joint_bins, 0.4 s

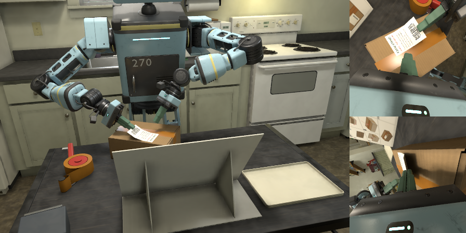R joints 35 56 -46 127 61 -34 76, 391 -120 889, 38 75 -54, -24 -48 -84, 0. L joints 105 31 -112 125 -135 41 -136, 378 -12 907, 23 -58 -78, -93 -36 0, 0. Torso joints 465. Base. Camera 1428 -68 1362, -91 12 -39, 14 99 -3

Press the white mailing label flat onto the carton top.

124 129 126 124 130 135 121 0 126 106 130 97 140 120 120 1 128 128 128 128
